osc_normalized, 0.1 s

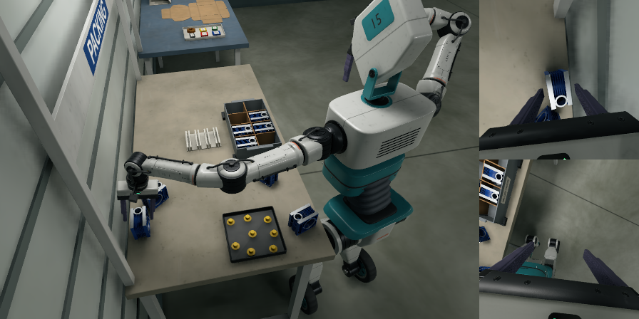R 330 -173 329, 0 0 -100, 0 -100 0, 128. L 231 844 73, 4 20 -98, 22 95 20, 80. Base. Camera -564 810 1038, 65 -30 -70, -44 -90 -1

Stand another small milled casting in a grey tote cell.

[0.000, 0.000, 0.000, 0.000, 0.000, 0.000, -1.00, 0.002, -0.001, -0.008, 0.002, 0.003, 0.001, 0.38, 0.000, 0.000, 0.000]
